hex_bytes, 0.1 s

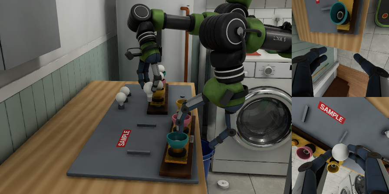R 9 297 973, 0 100 0, -49 -1 87, 36, tips 0 -27 145, 12 26 147, -12 26 146. L 115 303 606, -45 89 9, 87 46 -17, 67, tips 0 43 145, 12 -42 147, -12 -41 147. Base. Camera 470, 0 33 94, 100 1 0

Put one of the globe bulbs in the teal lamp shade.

8686E97EA7EB7F4709D498008008008008008008008008007AE8127E780D7276A976C800800800800800800800800800800800800
